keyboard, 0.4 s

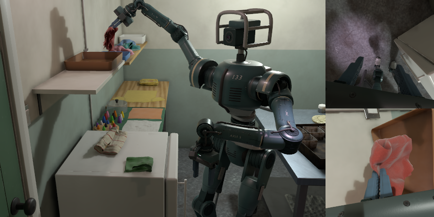R -291 139 1859, -76 64 7, 64 76 -5, 4. L 156 650 1088, 0 100 0, -65 0 76, 67. Base. Camera 773, 0 32 95, 100 0 0

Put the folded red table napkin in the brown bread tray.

R> a43 f6 w13 j3 z2
